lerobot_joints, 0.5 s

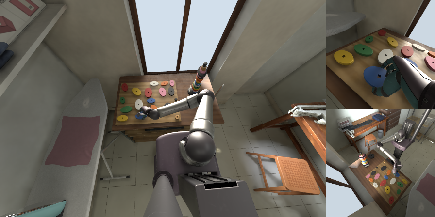R joints 26 109 58 111 13 -50 -65, 410 309 841, -10 41 -91, 97 24 0, 41, tips 15 8 124, 15 84 125, 6 44 67, -9 40 59, -21 39 54. Torso joints 847. Base. Camera 7 150 1713, 46 -3 -89, -7 -100 0
{"j1.pos": 25.8, "j2.pos": 109.5, "j3.pos": 58.3, "j4.pos": 110.5, "j5.pos": 13.0, "j6.pos": -50.1, "j7.pos": -65.3, "grip.pos": 43, "thumb_x.pos": 15.2, "thumb_y.pos": 8.2, "thumb_z.pos": 124.2, "index_x.pos": 14.8, "index_y.pos": 84.4, "index_z.pos": 125.3, "middle_x.pos": 6.2, "middle_y.pos": 43.9, "middle_z.pos": 67.1, "ring_x.pos": -9.4, "ring_y.pos": 40.0, "ring_z.pos": 59.2, "little_x.pos": -20.9, "little_y.pos": 39.2, "little_z.pos": 54.3, "t1.pos": 846.6, "forward.pos": 0.0, "left.pos": 0.0, "turn_left.pos": 0.0}

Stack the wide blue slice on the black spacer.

{"j1.pos": 43.6, "j2.pos": 93.0, "j3.pos": 59.1, "j4.pos": 124.2, "j5.pos": 23.0, "j6.pos": -42.7, "j7.pos": -69.7, "grip.pos": 27, "thumb_x.pos": 15.7, "thumb_y.pos": 25.7, "thumb_z.pos": 123.0, "index_x.pos": 16.6, "index_y.pos": 66.7, "index_z.pos": 123.5, "middle_x.pos": 6.2, "middle_y.pos": 43.9, "middle_z.pos": 63.2, "ring_x.pos": -9.9, "ring_y.pos": 41.1, "ring_z.pos": 56.5, "little_x.pos": -21.0, "little_y.pos": 40.3, "little_z.pos": 52.1, "t1.pos": 846.8, "forward.pos": -0.1, "left.pos": 0.1, "turn_left.pos": 0.0}
